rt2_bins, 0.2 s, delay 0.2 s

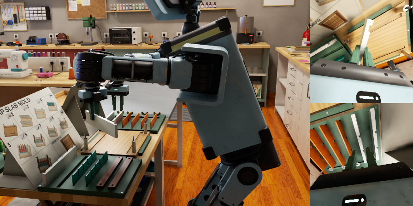R 496 -297 77, 1 1 -100, 100 -1 1, 26. L 497 27 132, 0 -1 -100, -66 -75 1, 11. Base. Camera -27 1306 555, 19 -95 -26, -98 -19 -2

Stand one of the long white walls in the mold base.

0 128 128 128 128 128 128 194 128 101 126 128 128 75 255 128 128 128
